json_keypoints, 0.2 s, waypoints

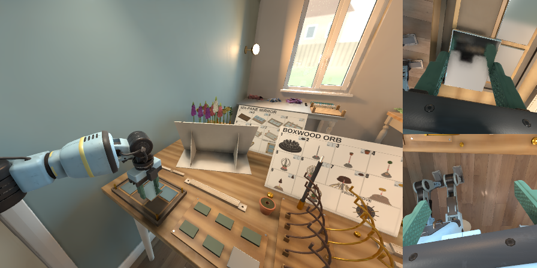R 308 -304 375, 0 0 -100, 0 -100 0, 110. L 542 336 78, 0 0 -100, 97 -25 0, 55. Base. Head 17 26. Camera 221 27 514, 86 26 -44, 29 -96 0
{"right": {"points": [307.5, -303.9, 495.2, 307.7, -238.8, 375.2, 307.5, -368.8, 375.2]}, "left": {"points": [542.9, 336.3, 197.5, 578.7, 327.0, 77.4, 506.2, 345.7, 77.7]}, "base": [0.0, 0.0, 0.000], "head": [0.296, 0.452]}

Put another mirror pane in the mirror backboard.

{"right": {"points": [307.4, -303.8, 495.4, 307.6, -238.8, 375.4, 307.4, -368.8, 375.4]}, "left": {"points": [554.8, 380.6, 194.5, 586.4, 372.9, 74.5, 523.5, 389.0, 74.5]}, "head": [0.294, 0.451]}
